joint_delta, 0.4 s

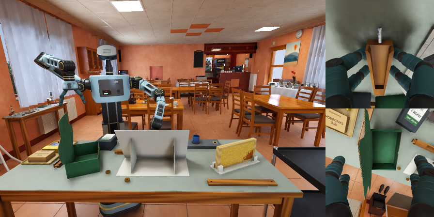R joints -13 133 26 117 -49 78 127, 396 -263 400, 0 0 -100, 0 100 0, 112, tips 19 -66 131, 19 66 131, -19 66 131, -19 -66 131. L joints 67 33 -101 61 -73 60 -3, 506 176 21, -14 -32 -94, 92 -39 0, 32, tips 18 24 130, 19 -24 130, -19 -24 130, -19 24 130. Torso joints 810. Base. Camera 1515 -111 590, -90 37 -24, 38 92 -2

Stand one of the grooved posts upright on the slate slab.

R501500500501500500500500 L530531500557494516531485t500485495i500525490m500525490r500476491 B500500500
